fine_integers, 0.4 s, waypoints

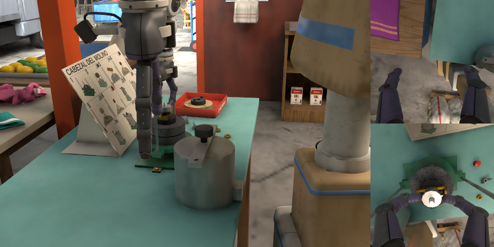R 427 -265 137, 0 0 -100, -37 -93 0, 38, tips 0 -28 130, 0 27 130. L 392 339 328, 0 0 -100, 0 -100 0, 126, tips 0 75 146, 0 -74 147. Base. Camera 327 846 522, 4 -93 -36, -100 -3 -3
42690,-26532,13732,30826,-5988,-45,3788,0,-2791,12987,0,2657,13042,39215,33921,32840,31399,13,-26,12610,0,7456,14602,0,-7404,14656,0,0,0

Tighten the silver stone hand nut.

42651,-26522,13679,30823,-5978,-19,2773,0,-2191,12987,0,2157,13042,39216,33917,32831,31408,12,-25,12610,0,7456,14601,0,-7404,14656,2,2,3
